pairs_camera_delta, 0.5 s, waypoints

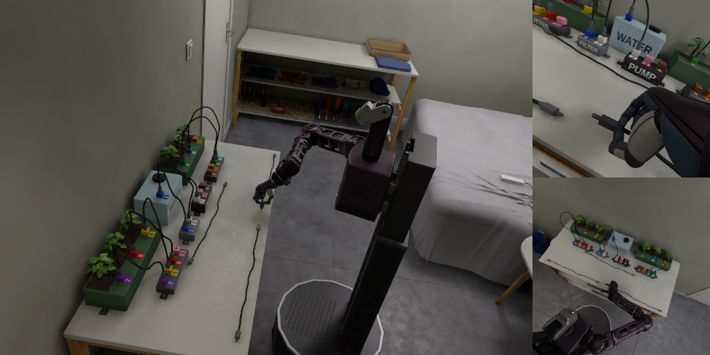R -20 114 1659, -14 96 25, -99 -15 2, 0, tips 15 30 90, 16 45 91, 6 37 56, -8 34 50, -18 33 45. Base. Camera 1075, 12 -82 -57

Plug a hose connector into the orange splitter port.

position x=-48 y=-63 z=+11 rotation rx=+21.9 ry=-0.3 rz=-2.0 thumb thumb_x=+0 thumb_y=+7 thumb_z=-3 index index_x=+1 index_y=-7 index_z=-4 middle middle_x=+0 middle_y=+1 middle_z=-3 ring ring_x=+0 ring_y=+1 ring_z=-2 little little_x=+0 little_y=+1 little_z=-1 | base forward=+0 left=+0 turn_left=+0.0
